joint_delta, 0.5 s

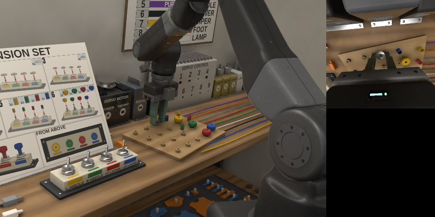R joints -16 58 68 0 54 -16, 655 106 32, 0 0 -100, 53 -84 0, 28. Torso joints 462. Base. Camera -448 431 492, 90 -28 -34, -25 -96 11

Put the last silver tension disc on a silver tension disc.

R500485500500515500486 B500500500
